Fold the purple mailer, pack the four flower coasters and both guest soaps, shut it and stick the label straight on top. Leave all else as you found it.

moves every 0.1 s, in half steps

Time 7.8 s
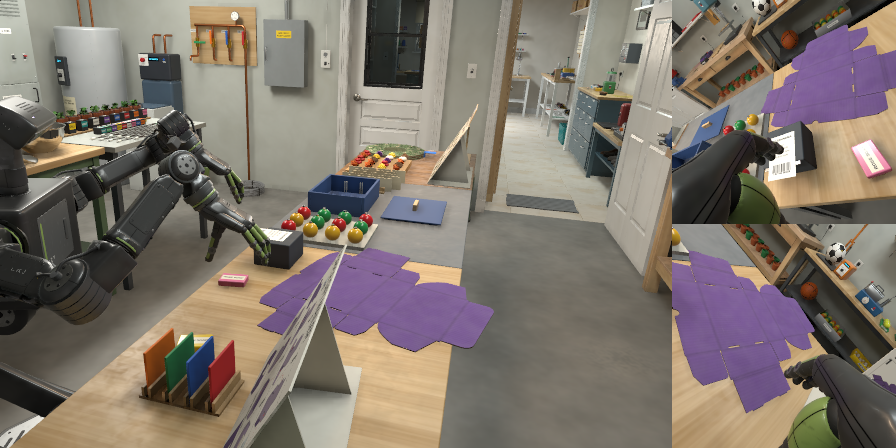C520 R450613501500600500600500509096t515488623i521606624m504606625r487607622l472604602e391607444 L422606581501600499400500490096t515512623i521394624m504394625r487393622l472396602e367586644

R497498501 L497498501
R497494501 L497496501
R498488499e500490500 L498488499e500490500
R498478499e500480500 L498476499e500478500
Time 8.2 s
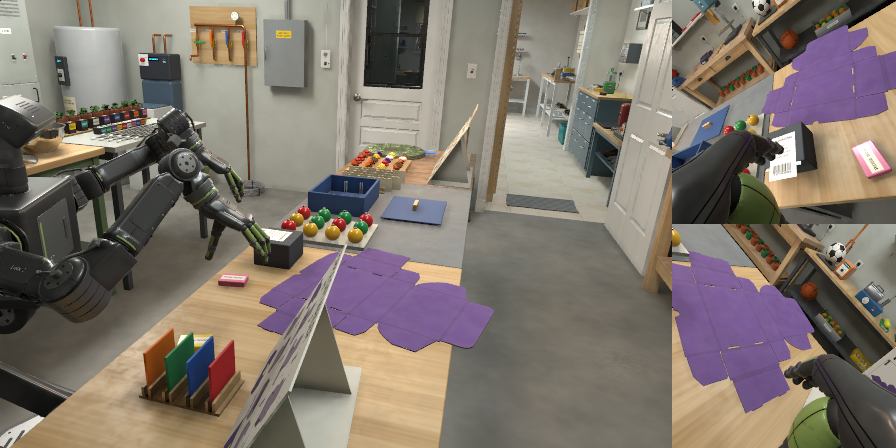C520 R450612501500600500600500509096t515488623i521606624m504606625r487607622l472604602e391606444 L422605581500600499400500491096t515512623i521394624m504394625r487393622l472396602e367585644

R498466499e500470500 L498466499e500470500
R497458501e501464503 L497460501e500466500
R497450501e502458504 L497452501e501460498
R497452501e501456503 L497452501e501458498
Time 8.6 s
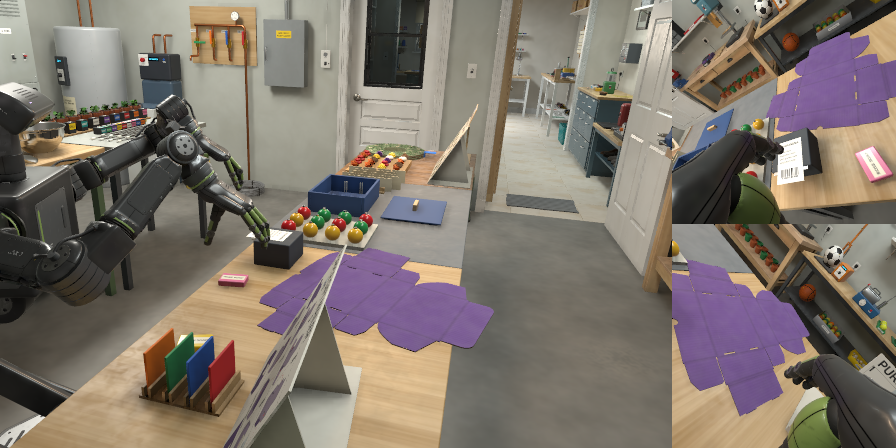C520 R450602501500600500600500509096t515488623i521606624m504606625r487607622l472604602e392598444 L422595581501600499400500491096t515512623i521394624m504394625r487393622l472396602e367578644

R499458502e500460500 L497456501e500460500
R500460500e500462500 L497460501e500462500
R498458499e500462500 L500458500e500462500
R497460501e500462500 L500460500e500462500
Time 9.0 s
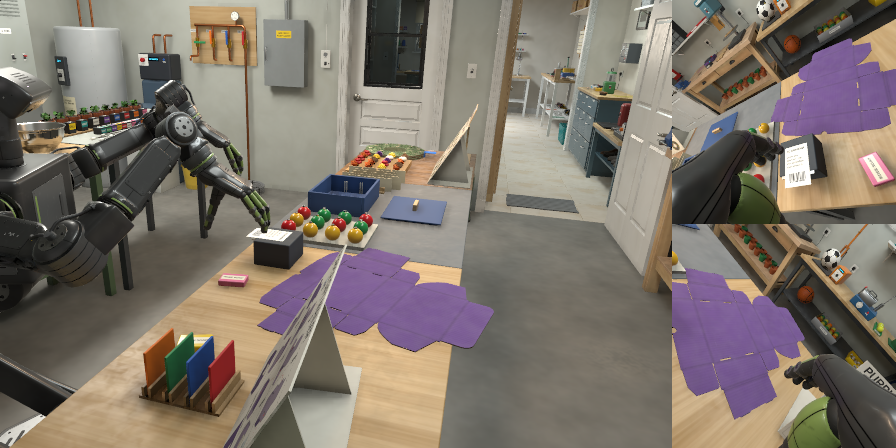C520 R450594501500600500600500509096t515488623i521606624m504606625r487607622l472604602e392589444 L422587581500600499400500491096t515512623i521394624m504394625r487393622l472396602e367569644

R497462501e500464500 L497462501e502464501
R497458501e500460500 L496460500e502462501
R497454501e500458500 L497456501e500458500
R498458499e500460500 L497458501e500458500
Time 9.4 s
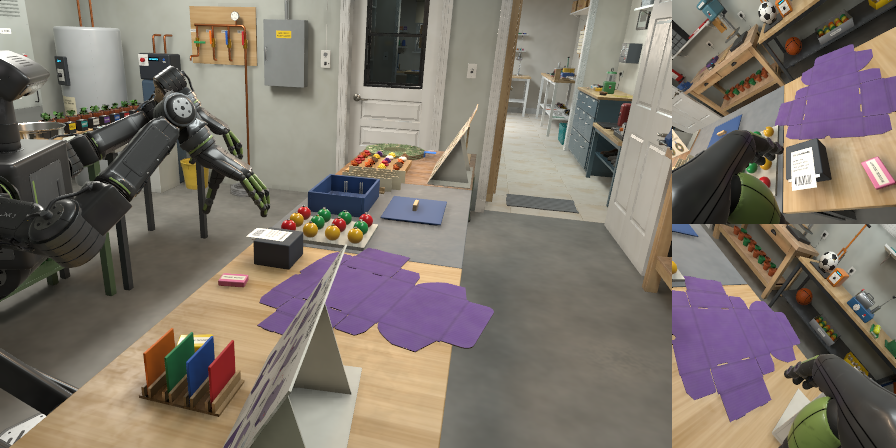C520 R450585501500600500600500509096t515488623i521606624m504606625r487607622l472604602e392580444 L422578581500600499400500491096t515512623i521394624m504394625r487393622l472396602e367560644

R498458499e500460500 L497456501e500458500
R497456501e500458500 L498456499e501458498
R497454501e501458503 L498454499e501460498
R497458501e502462501 L497458501e501462498
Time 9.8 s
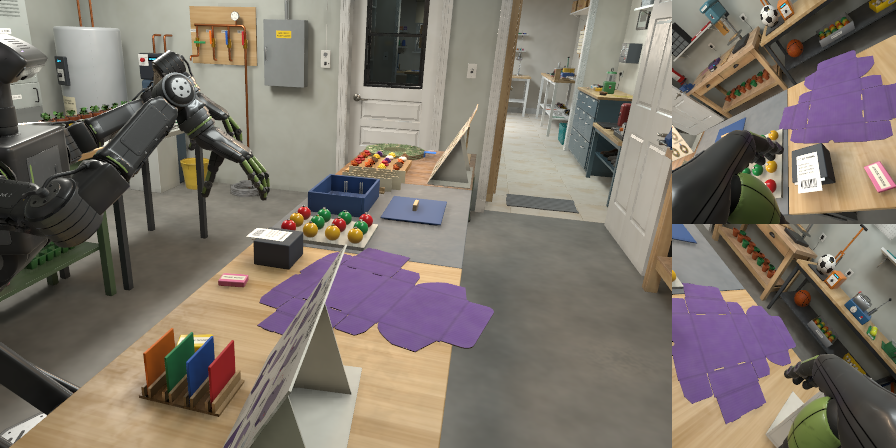C520 R450577501500600500600500509096t515488623i521606624m504606625r487607622l472604602e391571444 L422570581500600499400500491096t515512623i521394624m504394625r487393622l472396602e367551644

R497462501e500464500 L497462501e502464501
R497458501e500460500 L497460501e502460501
R498452499e500456500 L497454501e500456500
R498454499e500458500 L497454501e500458500
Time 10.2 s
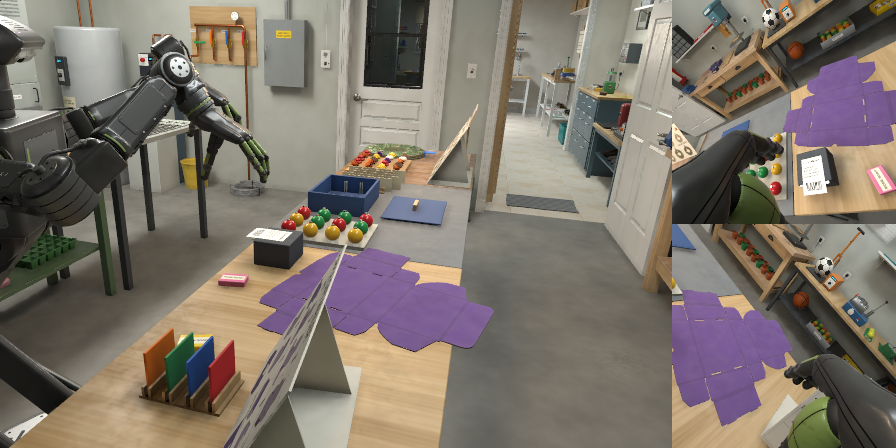C520 R450567501500600500600500509096t515488623i521606624m504606625r487607622l472604602e392562444 L422560581500600499400500491096t515512623i521394624m504394625r487393622l472396602e367542644

R496458500e500460500 L497458501e501460498
R497458501e500462500 L498458499e501462498
R497460501e502464501 L498462499e501464498
R497468501e500468500 L496468500e502466501
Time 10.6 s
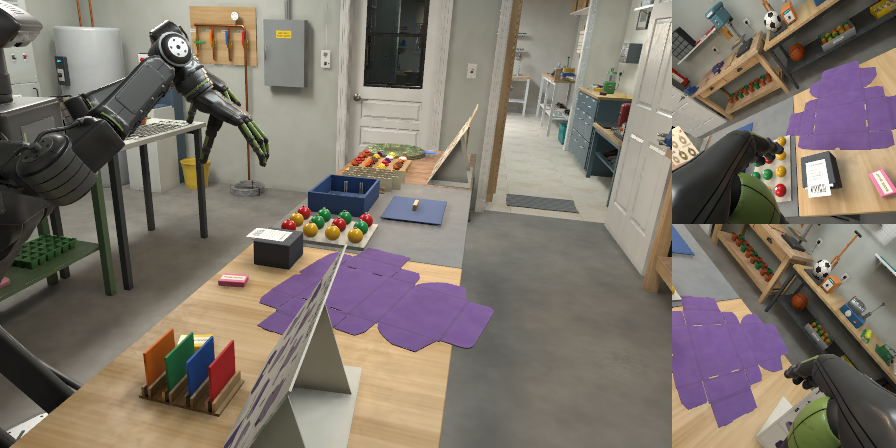C520 R450560501500600500600500509096t515488623i521606624m504606625r487607622l472604602e391553444 L422553581500600499400500491096t515512623i521394624m504394625r487393622l472396602e367533644

R497478501e499476497 L497478501e501472503
R498488499 L497488501
hold
hold
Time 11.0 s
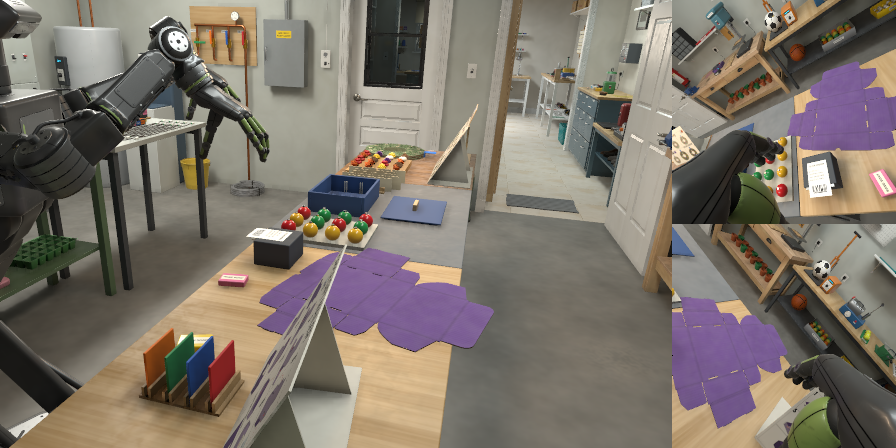C520 R450557501500600500600500509096t515488623i521606624m504606625r487607622l472604602e391550444 L422550581500600500400500490096t515512623i521394624m504394625r487393622l472396602e367530644

hold
hold
hold
R496498502
R497498505503500499500
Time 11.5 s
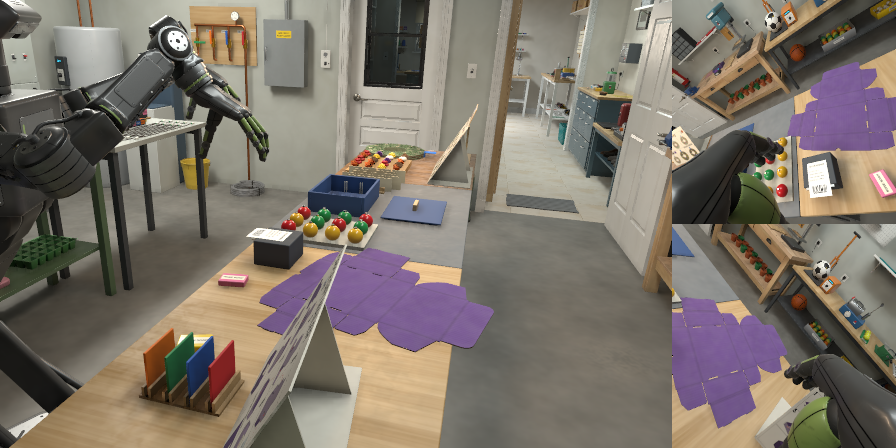C520 R450557502500600500600500509096t515488623i521606624m504606625r487607622l472604602e391550444 L422550581500600499400500490096t515512623i521394624m504394625r487393622l472396602e367530644

R496500511508500502500
R493504519511500504500e500496500
R491506527516498508500e498496496
R488506532521498508500e498500496
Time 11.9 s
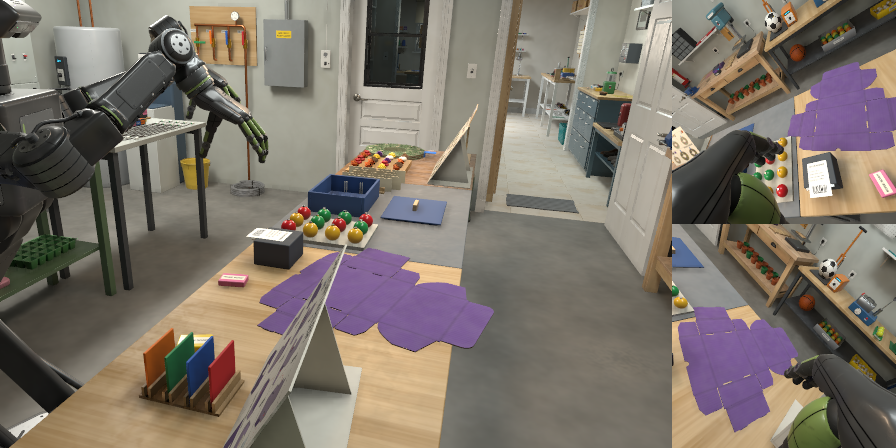C520 R449558507496599511599503510096t515488623i521606624m504606625r487607622l472604602e391550443 L422550581500600499400500491096t515512623i521394624m504394625r487393622l472396602e367529644

R486508538526500511500e498500496
R482506545531502514500e495500492
R478504552538504518500e495500492
R473502556540504522500e495502492
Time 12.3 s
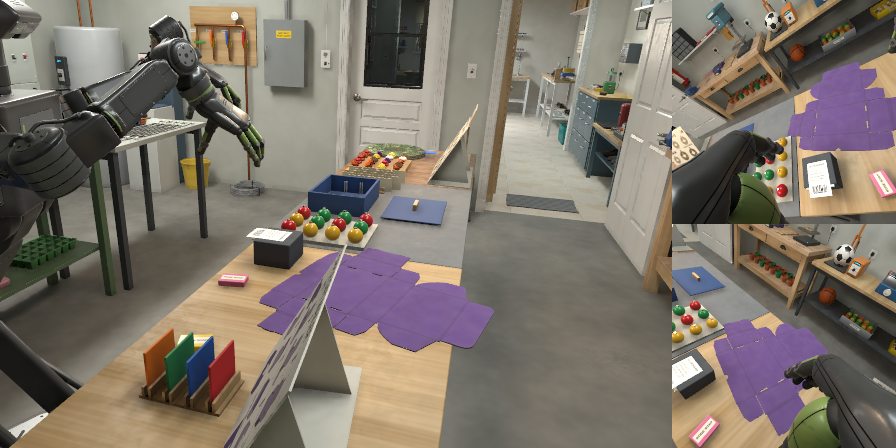C520 R445560516487594531599510510096t515488623i521606624m504606625r487607622l472604602e390550442 L422550581500600499400500490096t515512623i521394624m504394625r487393622l472396602e367530644

R470498557545506527500e497506493
R469492559549510534500e497506493
R468486560553514539500e495500492
R469478559555516545500e495502492
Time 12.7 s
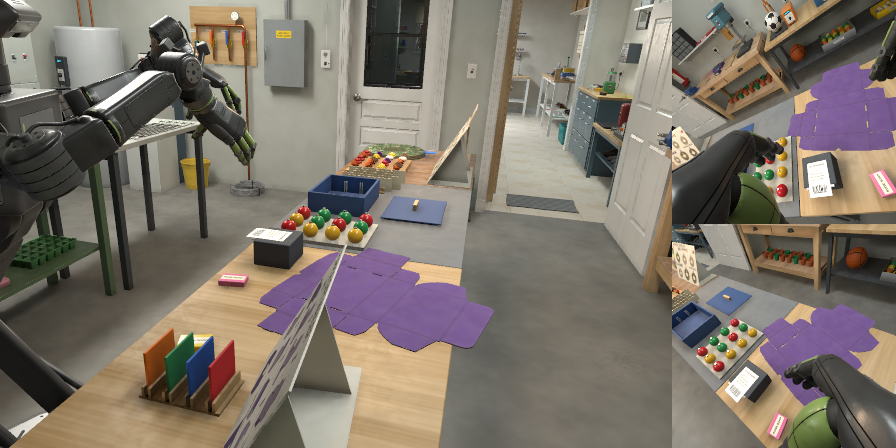C520 R438558532468567567593534511096t515488623i521606624m504606625r487607622l472604602e389550440 L422550581500600499400500490096t515512623i521394624m504394625r487393622l472396602e367529644

R470468554557520553500e495504492
R477458547560522560500e495502492
R487454541560526567500e491502488
R500446531560530574500e491500488
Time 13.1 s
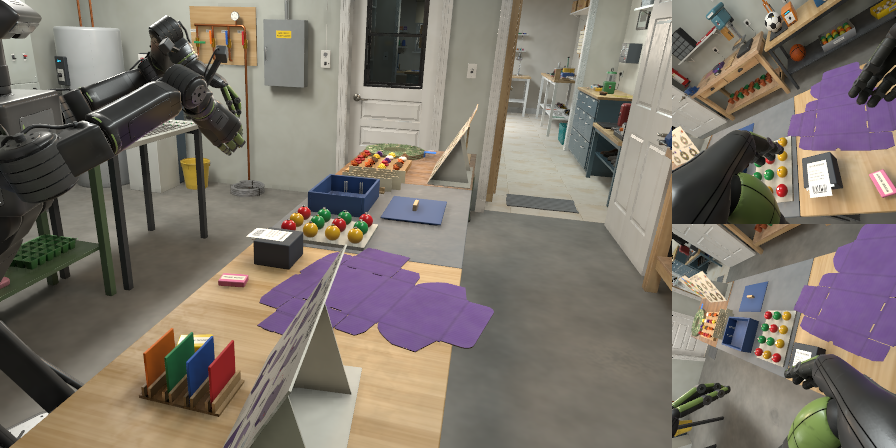C520 R434547544463513592572567519096t515488623i521606624m504606625r487607622l472604602e388551438 L422550581500600499400500490096t515512623i521394624m504394625r487393622l472396602e367530644

R514444520563532582500e491502488
R530446504562534587500e493510489
R548450490562538591500e491508488
R564458476563540597500e489502487
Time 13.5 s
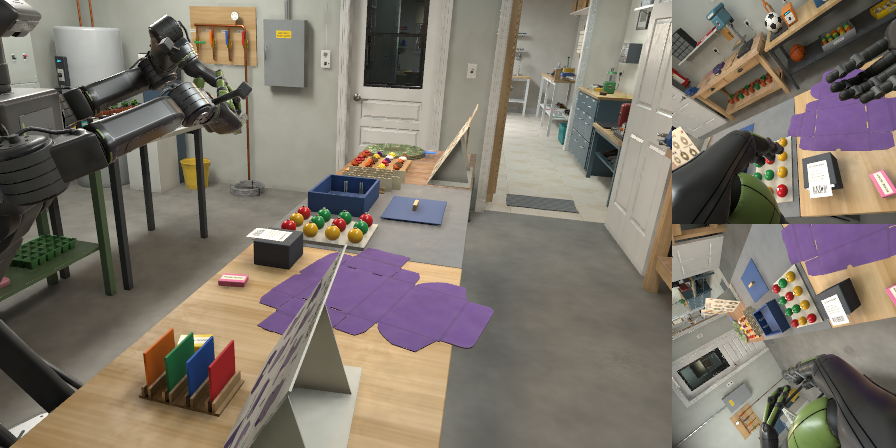C520 R444533543501455589527586543096t515488623i521606624m504606625r487607622l472604602e386551435 L422550581500600499400500491096t515512623i521394624m504394625r487393622l472396602e367529644

R578474460566540600500e489506487
R588482448567542601500e492504490
R586482442572542597500e498510496
R569468451576538583500e501514503
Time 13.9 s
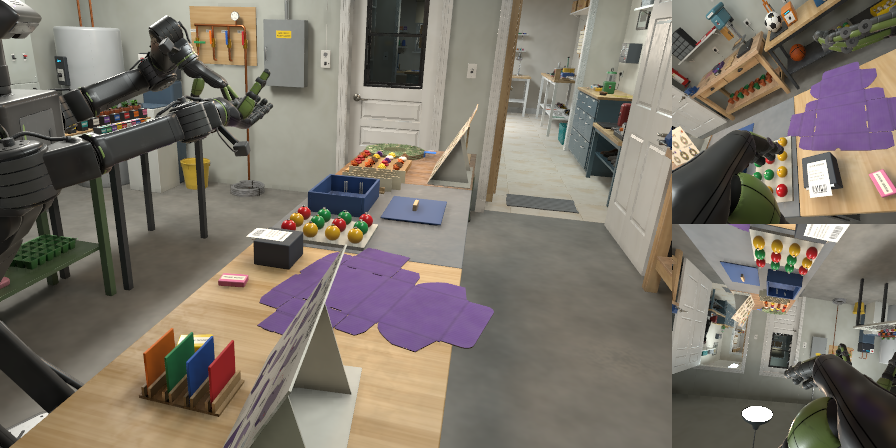C520 R465528531565441548490556582096t515488623i521606624m504606625r487607622l472604602e384552433 L422550581500600499400500490096t515512623i521394624m504394625r487393622l472396602e367530644

R550456460576532572500
R536466463572530567500
R527482463569528567500
R518504462565524567500e511530516
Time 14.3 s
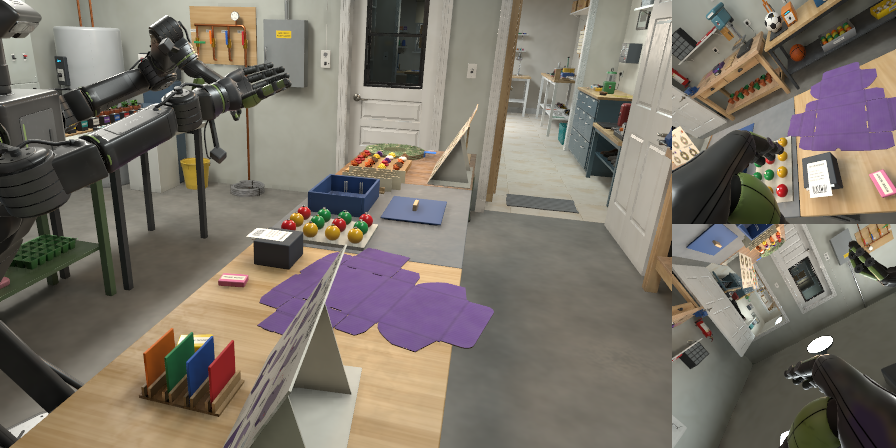C520 R474524521595470505495501600096t515488623i521606624m504606625r487607622l472604602e386556435 L422550581500600499400500491096t515512623i521394624m504394625r487393622l472396602e367530644

R508524467561522569500e510530515
R499540471555520571500e510526515
R488552477551518570500e508526514
R481564481544518574500e508522514
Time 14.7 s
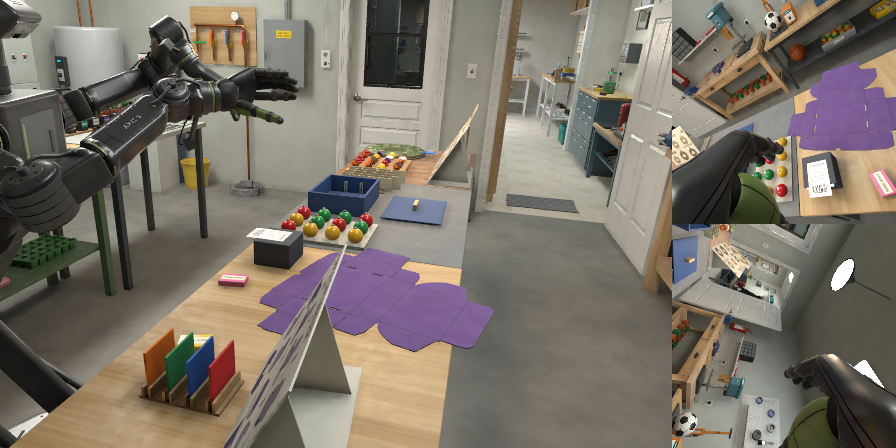C520 R474536514596525489520464591096t515488623i521606624m504606625r487607622l472604602e387562437 L422550581500600499400500490096t515512623i521394624m504394625r487393622l472396602e367530644

R481574477538522577500e507504511
R488590469529526580500e506484506
R494590456521530578500e505466503
R490580447516534575500e500456496
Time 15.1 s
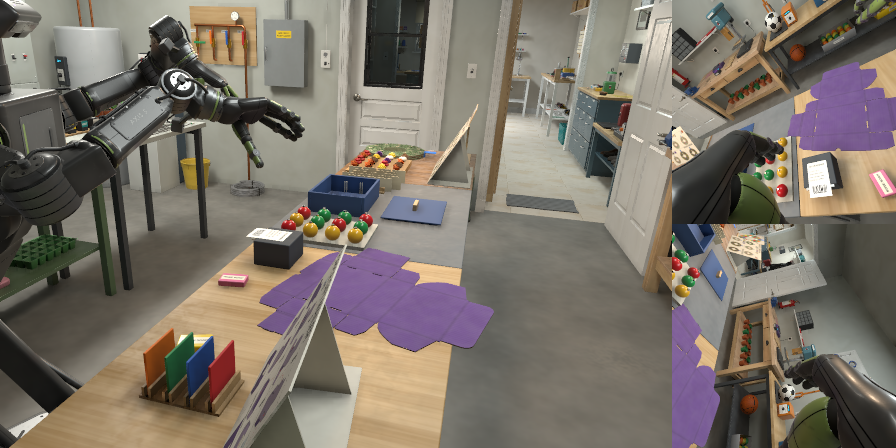C520 R471558506563576483558469575096t515488623i521606624m504606625r487607622l472604602e388560438 L422550581500600499400500490096t515512623i521394624m504394625r487393622l472396602e367529644

R481568442514536569500e499456497 Le501500498
R473552444512536561500e498460499
R467538447511536556500e497464498
R463528452509534550500e495464497
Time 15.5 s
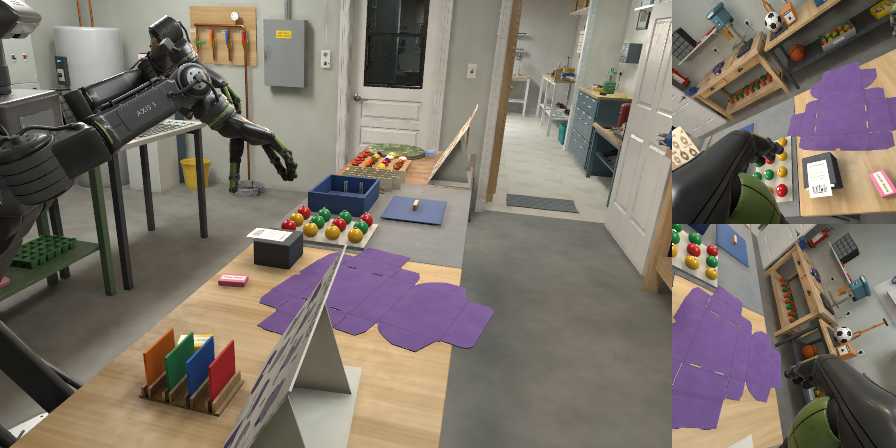C520 R463570494517597481584496554096t515488623i521606624m504606625r487607622l472604602e387551437 L422550581500600500400500490096t515512623i521394624m504394625r487393622l472396602e367530644

R462518458508530545500e499466502
R463510464508528540500e499474502
R468504469507526535500e497478501
R470500472506522529500e499480502
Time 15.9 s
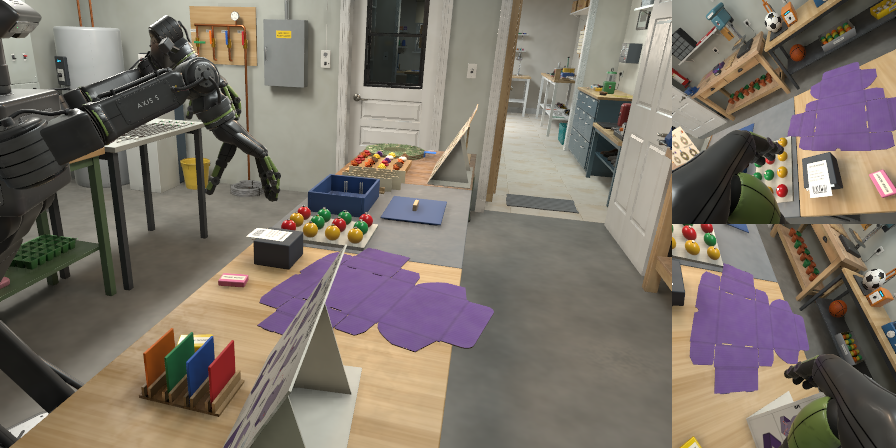C520 R455572487486598487592518536096t515488623i521606624m504606625r487607622l472604602e385545436 L422550581500600500400500491096t515512623i521394624m504394625r487393622l472396602e367529644

R473496479504518524500e499484502
R477496484503516518500e499486502
R481496489501512514500e499492502
R488496493501506510500e501496503
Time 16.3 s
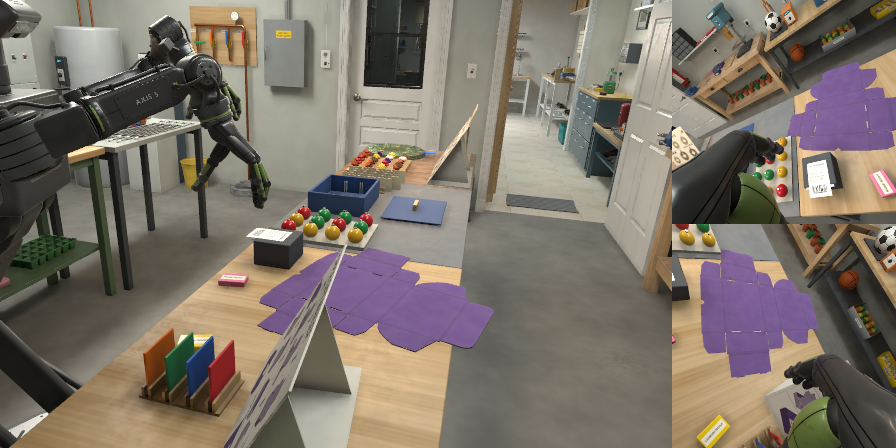C520 R450572483472595491592530527096t515488623i521606624m504606625r487607622l472604602e385542435 L422550581500600500400500491096t515512623i521394624m504394625r487393622l472396602e367529644

R495496497
R496498500499502502500
hold
R497496501500500500500
hold
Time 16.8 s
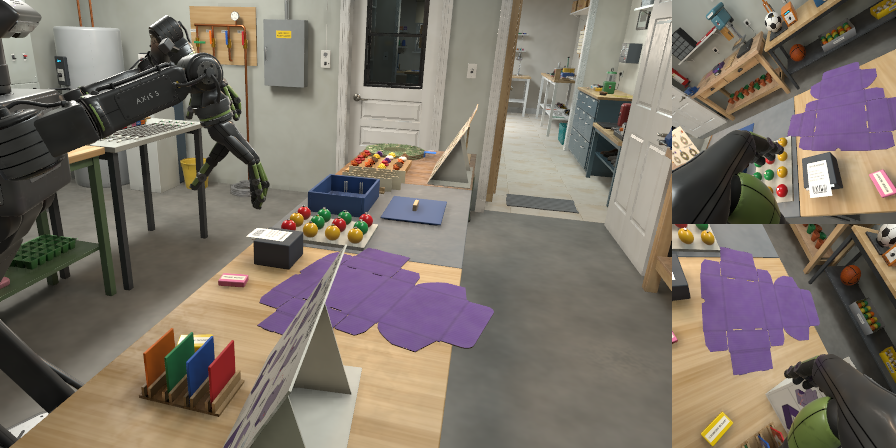C520 R450572483470595491591531526096t515488623i521606624m504606625r487607622l472604602e385542436 L422550581500600499400500491096t515512623i521394624m504394625r487393622l472396602e367529644

B501500499
B505500496
B512500491
B520500485
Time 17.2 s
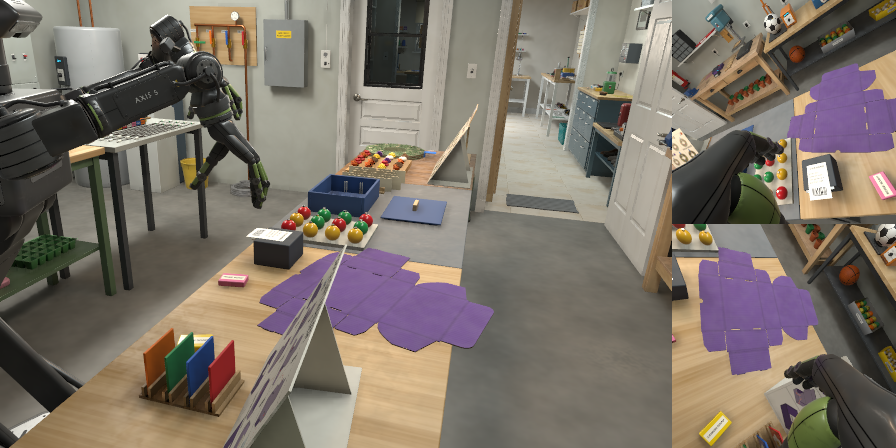C520 R450571481470595492592531525096t515488623i521606624m504606625r487607622l472604602e386542435 L424549579501600499400501492096t515512623i521394624m504394625r487393622l472396602e370529644

B527501479
B534501475
B539500471
B544500467
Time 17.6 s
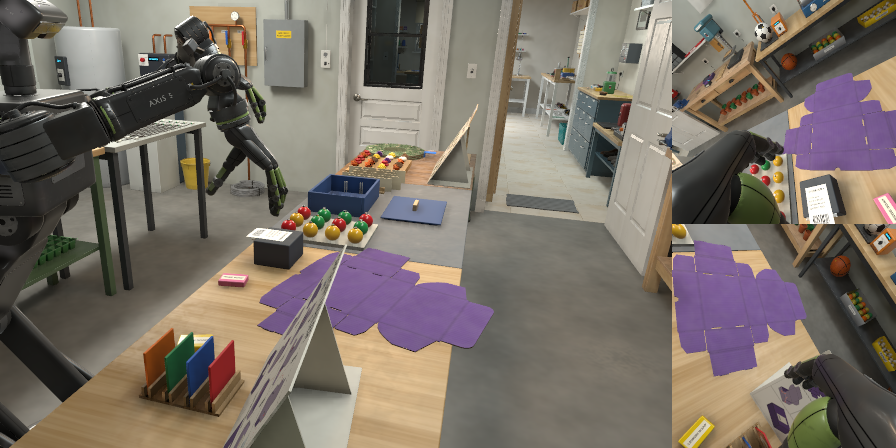C520 R459572474470595494593531519096t515488623i521606624m504606625r487607622l472604602e392542431 L439550574500600499400500498096t515512623i521394624m504394625r487393622l472396602e392529640

B548500463
R496498500 B551499460
B553499459
B555500459
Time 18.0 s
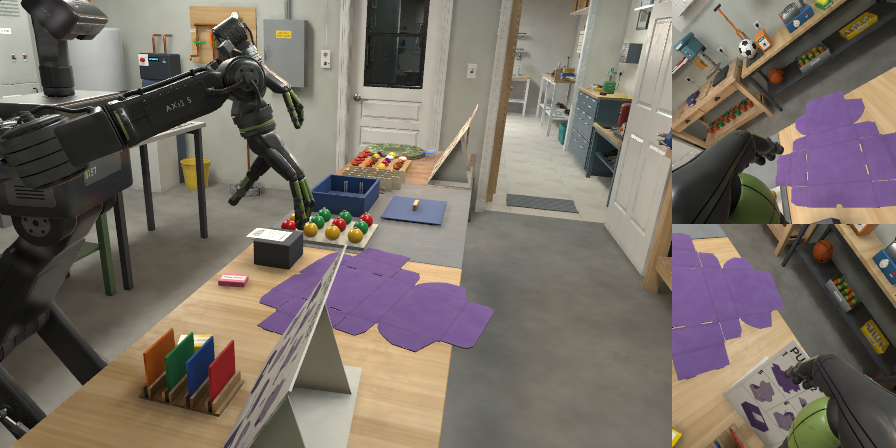C520 R474572456469595498595531507096t515488623i521606624m504606625r487607622l472604602e401542423 L467550558500600499401500511096t515512623i521394624m504394625r487393622l472396602e425529631

B555500459
B554500459
B552500460
B549500463
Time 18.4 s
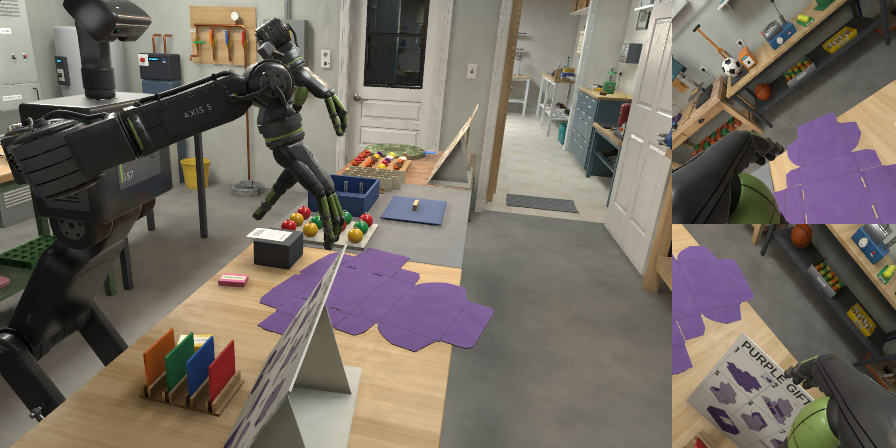C520 R487572438469595502595531495096t515488623i521606624m504606625r487607622l472604602e409542414 L492550539500600499403500523096t515512623i521394624m504394625r487393622l472396602e460529617

B545499466
B540500469
B535500473
B529500478
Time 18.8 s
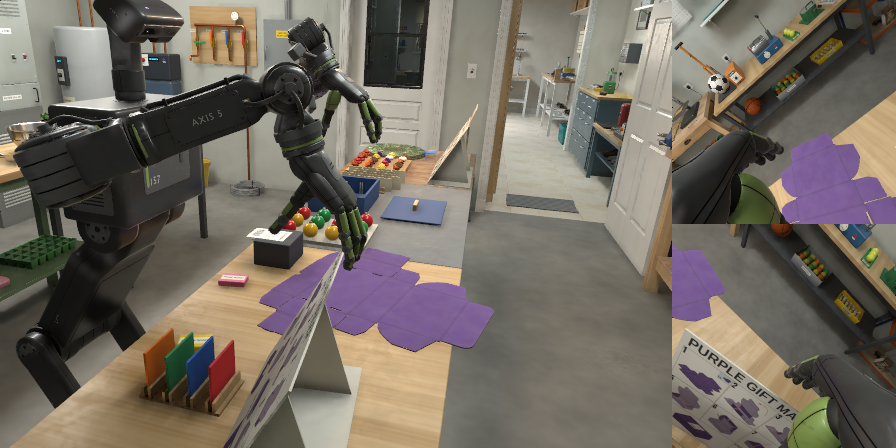C520 R493572424469595504594531487096t515488623i521606624m504606625r487607622l472604602e415542406 L507550524500600499405500531096t515512623i521394624m504394625r487393622l472396602e484529604

B522500483
B514501489
B507500494
hold
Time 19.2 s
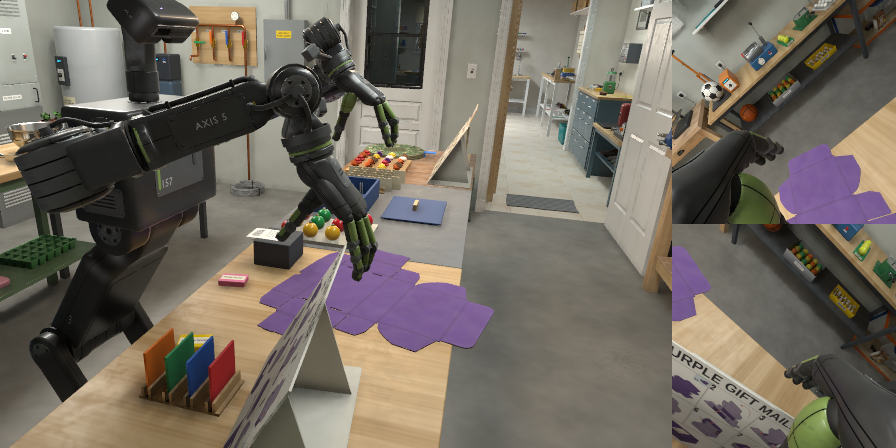C520 R497572416469595506593531483096t515488623i521606624m504606625r487607622l472604602e416542403 L515550516500600500407500536096t515512623i521394624m504394625r487393622l472396602e493529598

hold
hold
hold
R503504499t500501500i500499500m500499500r500499500l500499500 L503504507500502500500t500499500i500501500m500501500r500501500l500501500
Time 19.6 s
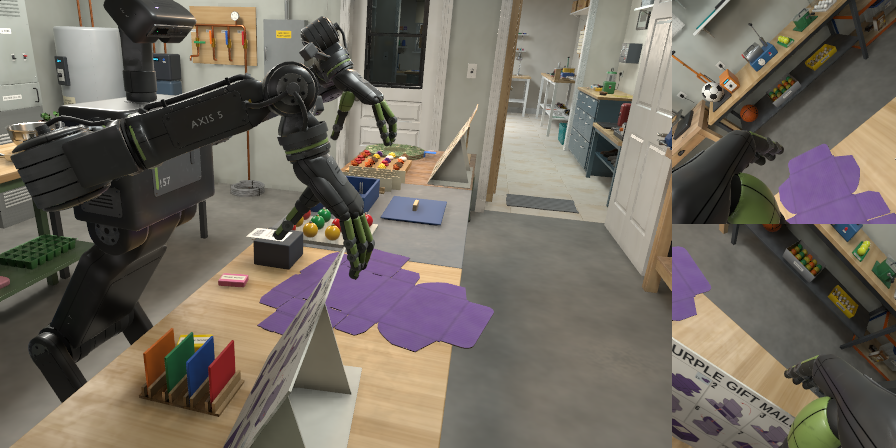C520 R496572416470595506593531482096t515488623i521606624m504606625r487607622l472604602e417542403 L514550516500600499407500536096t515512623i521394624m504394625r487393622l472396602e493529598

R504522498499498502500t500505501i500495501m500495500r500495500l500497502 L499526532498516499500t500496501i500502501r500502500l500501501
R507540497501498503500t500504501i500494501 L495550562497530498500t500487503i500506502m500504500r500505500l500503502
R508550498501498503500t500508501i500492501m500495500r500495500 L495564579494536499500t500498501i500503501m500504500
R508550498501496503500t500507500m500495500r500495500l500498501 L494564580494536499500t500498500i500504500m500505500r500504500
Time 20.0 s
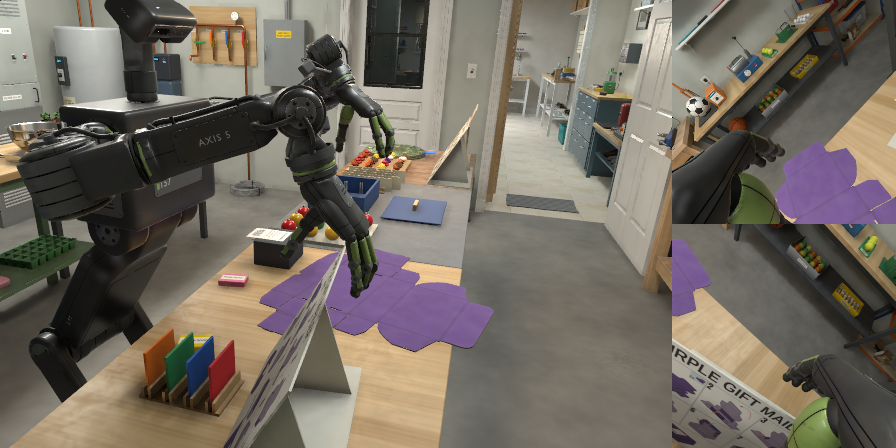C520 R497578415468595506593533484094t515492624i521600625m504602625r488602622l472602604e418545403 L515557524501600498413502549092t515505625i521398625m504396625r488397622l472398603e490539613

R502546497t500506500i500495500m500495500r500495500l500497502 L494564576495536497500t500498500i500501500m500500501l500502501
R498542496t500505500i500496500m500495500r500495500 L495564574495536497500t500486502i500504501m500502501r500504500l500503501
R492538498499500502500t500506500i500496500m500495500r500495500 L496564572496538500500t500498500i500497499m500504500l500503501
R488532500t500506500i500496500m500495500r500495500l501495502 L495562574496538500500m500503499r500505500l500501500
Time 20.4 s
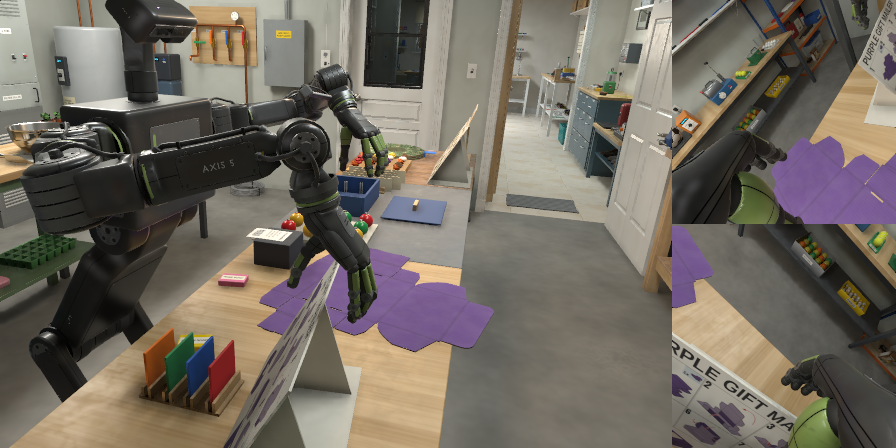C520 R498590415466594505593534485078t515501624i521593626m504595625r488595622l472598606e417550402 L514574543501600493432506573079t515497627i521405627m504400626r488402622l472402605e476551634

R490518501500500500500t500506500i500496500m500495500r500495500l500495502 L495562574497536498500t500506498i500495498m500503499l500502501
Rt500506500i500496500m500495500r500495500l500495502 L495564574495536497500t500500499i500502498m500504500r500505500l500504502
Rt500505500i500496500m500495500r500495500l500494501 L495564574495538497500t500497499i500503498m500505500r500503500
Rt500505500i500496500m500495500r500495500l500495501 L498564573497538498500t500496500i500500499m500505500r500504500l500504502
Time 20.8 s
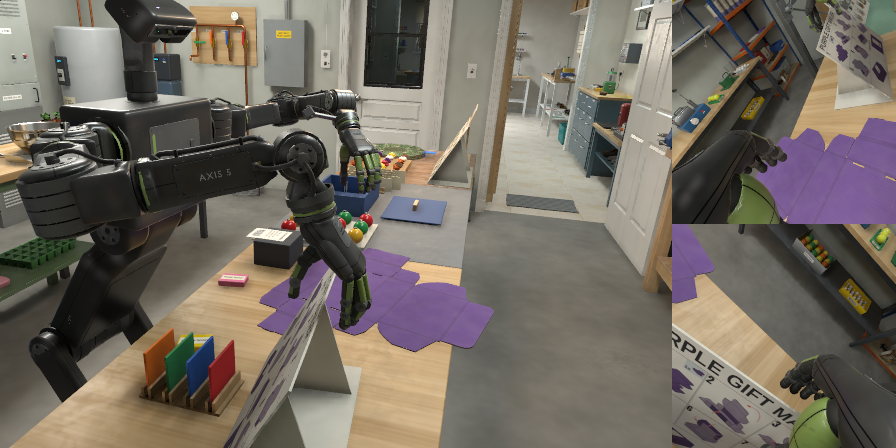C520 R497592415466594505593534485065t515508624i521588626m504589625r488589622l473589609e416551401 L514588559501599489455510589079t515501625i521407626m504405625r488407622l472405607e459555646

Rt500504500i500496500m500495500r500495500l500497500 L498564573497538498500t500496500i500489499m500505500
Rt500504500i500496500m500495500r500495500l499501499 L496564572495538497500t500492501i500502500m500503500r500504500l501504502
Rt500504500i500496500m500495500r500495500l499503498 L496562572495538497500t500496500i500504499m500504500r500503500
Rt500504500i500496500m500495500r500495500l499504498 L496562572497538498500t500496500i500511500m500505500r500505500l500505501
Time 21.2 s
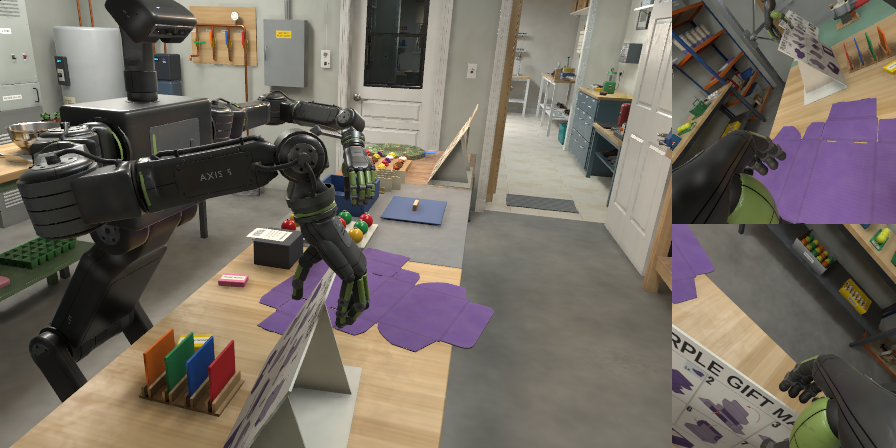C520 R497592415466594505593535485055t515513624i521583626m504583625r488583622l474582611e416551402 L514603575499599486481514597071t515494625i521407626m504410625r488411621l473409609e452555649

Rt500504500i500495500m500495500r500495500l499506498 L496562572497538498500i500508499m500505500
Rt500504500i500495500m500495500r500495500l499508498 L496564572495538497500t500497500i500505500m500505500r500505500l500503500
Rt500504500i500495500m500495500r500495500 L496564572495538497500t500497500i500505500l500500499
Rt500504500i500495500m500495500r500495500 L496558568497534498500t500497500i500504500l499498499
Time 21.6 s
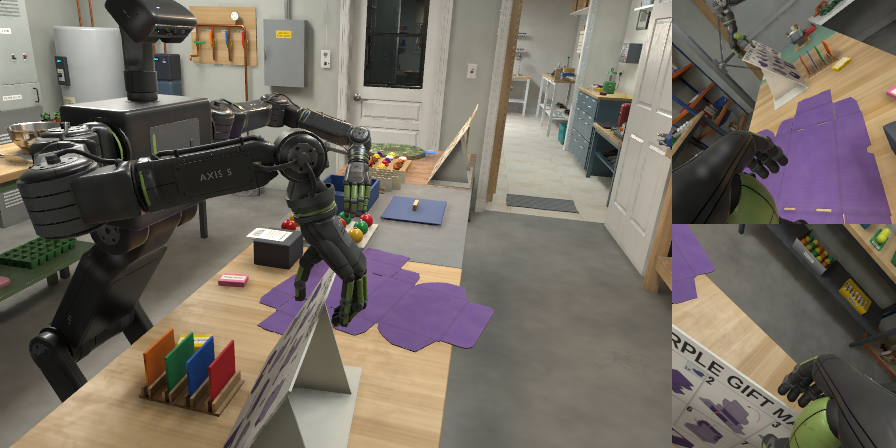C520 R497592415466594505593534485045t515517624i521577626m504577625r488577622l473588610e416551402 L513617591496598482509518598062t515492625i521414625m504416625r488416621l474417611e453556648

Rt500503500i500495500m500495500r500495500 L497534543499522497500t500493500i500505500m500502500l499497498
Rt500503500i500494500m500495500r500495500 L497510512t500498500i500501500m500501500l499496498
Rt500503500i500494500m500495500r500495500 L497498498t500490499i500506500m500504500l499497498
Rt500498500i500494500m500495500r500495500 Lt500502500i500499500m499500500l499497498
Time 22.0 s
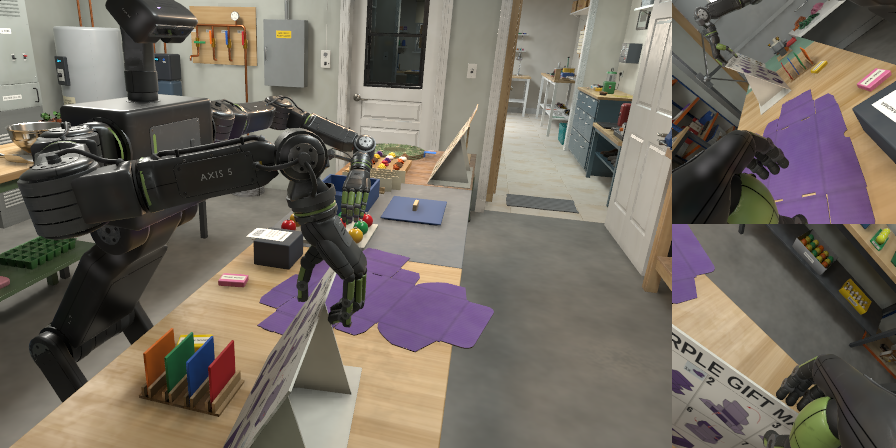C520 R497592415466594505593535485034t515521624i521570626m504571625r488571622l472590609e416551402 L513622596495598482519518597053t515487625i521418625m504418625r488417622l473418611e455557648

Ri500494500m500495500r500495500 L498496499500500500500m500499500l499497498
Ri500494500m500495500r500495500 Ll499496498
Ri500494500m500495500r500495500 Ll499496498
Ri500494500m500495500r500495500 Ll499496498
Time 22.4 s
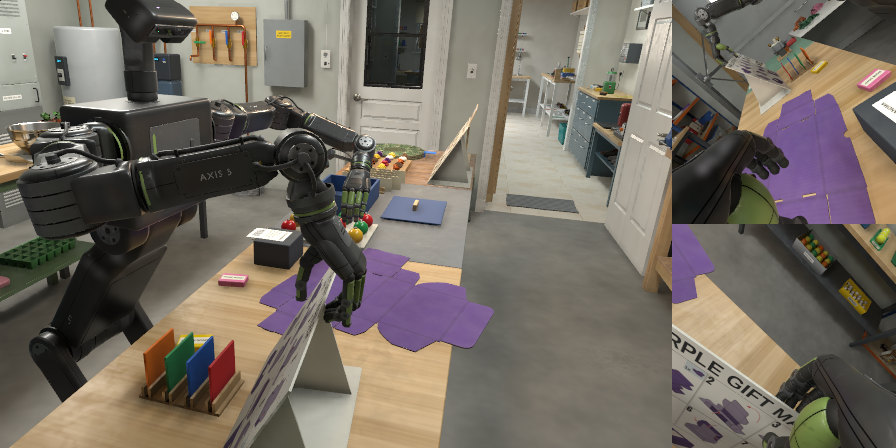C520 R497592415466594505593535485030t515518624i521563626m504564625r488564622l472590609e416551402 L513622596495598482519518596056t515489625i521417625m504417625r488417622l473418611e455557648

Ri500494500m500495500r500495500 L497496498
R496498500i500494500m500495500r500495500 Ll499497498
Ri500494500m500495500r500495500 Ll499497498
R497498498i500493500m500495500r500495500 Ll499497498
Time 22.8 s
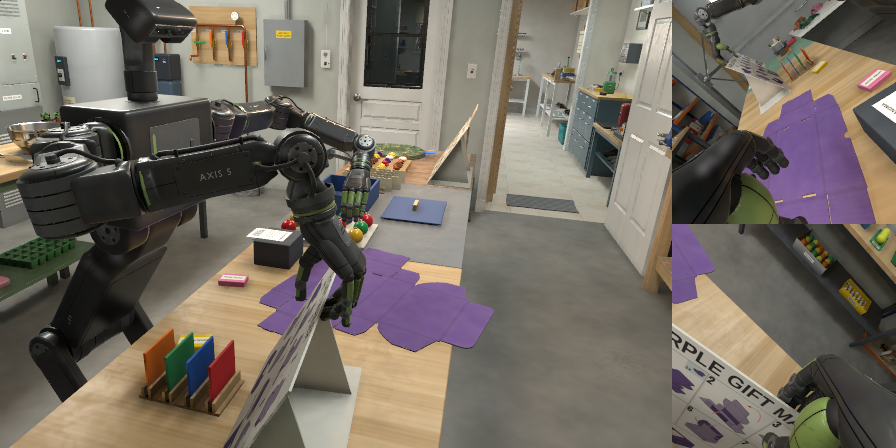C520 R497592415466594505593534485025t515518624i521557626m504559625r488559622l472590609e416551401 L513622596495598482519518596057t515489625i521417625m504417625r488417622l473418611e455557648

Ri500498499m500495500r500495500 Ll499496498
Rm500495500r500495500 Ll499496498
Rt500503500i500497499m500500499r500492500 Ll499496498
Rt500512499i500491498m500499499r500495500 Ll499496498
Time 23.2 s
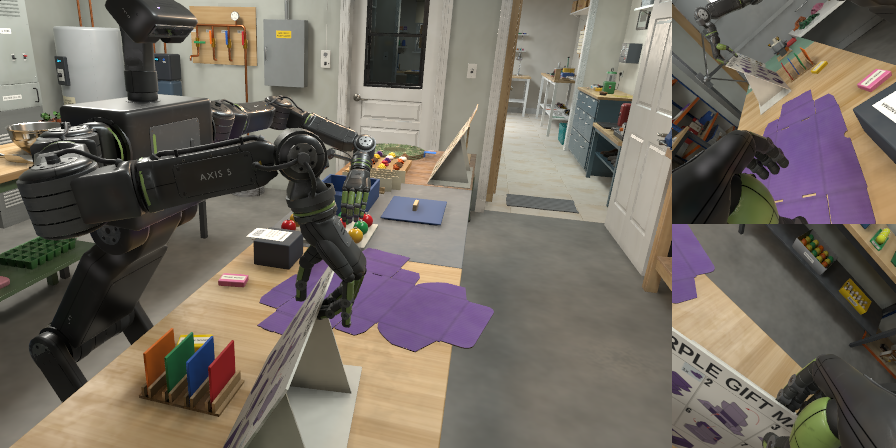C520 R497592415466594505593535485020t515519624i521554625m504553625r488552622l472590609e416551401 L513622596495598482519518596057t515489625i521417625m504417625r488417622l473418611e455557648

Rt501524494i499485495m500496497r500496498l500499500 Ll499497498
Rt503534488i498481491m500491496r501496497 Ll499497498
Rt503529488i498483491m500492496r501496498l500498500 Ll499497498
Ri497481490m500493498r500498499l500498501 Ll499496498
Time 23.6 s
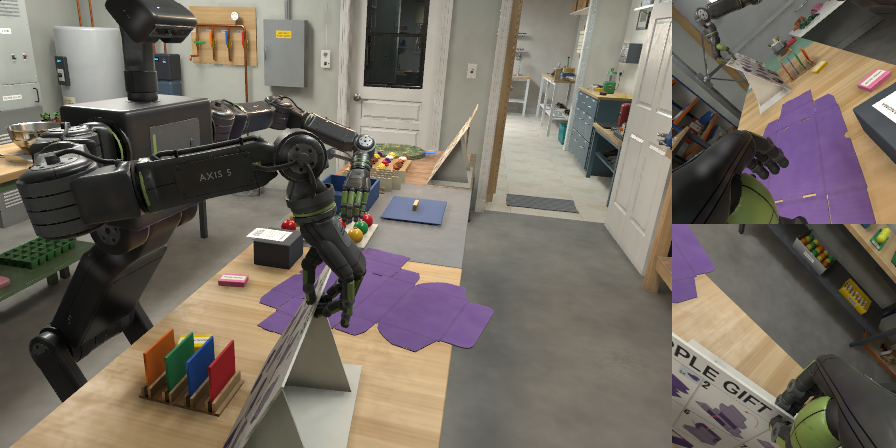C520 R497592415466594505593535485000t516535621i521547624m504548622r488548620l472589609e416551401 L513622596495598482519518597057t515489625i521417625m504417625r488417622l473418611e455557648

Rt503524490i497480489m501494498l500497501 Ll499496498
Rt503525490m501493498r500497498 Ll499496498
Rt503527488m501492497l501500500 Ll499496498
Rl500501500 Ll499497498
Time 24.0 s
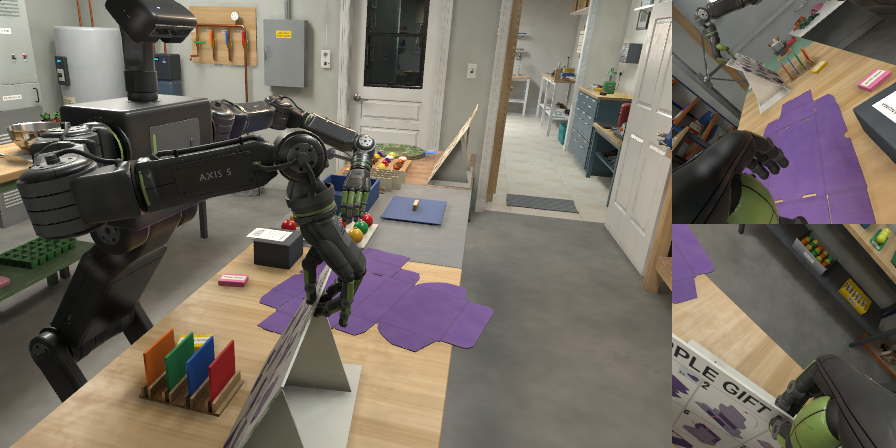C520 R497592415466594505593534485000t516534622i521546624m504547624r488548620l472587610e416551401 L513622596495598482519518597057t515489625i521417625m504417625r488417622l473418611e455557648

Ll499497498
Ri497480489m501492496r501498499l500501500 Ll499497498
Ll499496498
Ll499496498
Ll499496498
R496492500 Ll499496498
R496484500499500497500 Ll499497498
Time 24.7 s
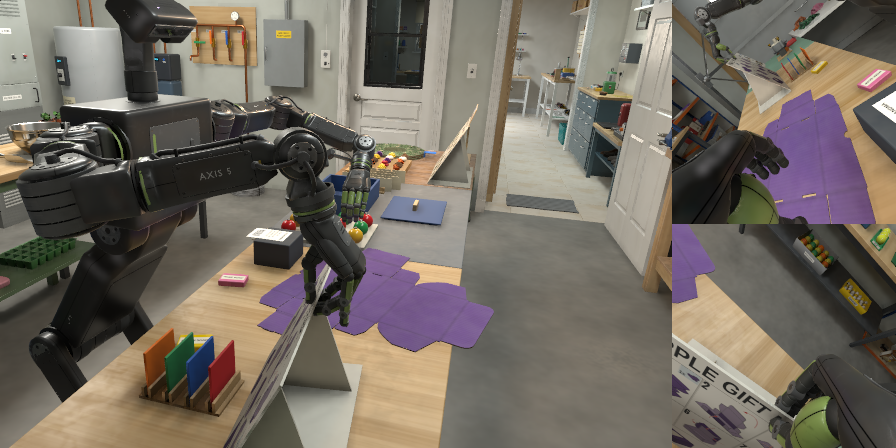C520 R497591415466594505593534485000t516534622i521546624m504546624r488548620l472588610e416551401 L513622596495598482519518597057t515489625i521417625m504417625r488417622l473418611e455557648

R497478498 Ll499497498
R497478498499500497500 Ll499497498
R498484499m501492495r499500500 Ll499496498
Ll499496498
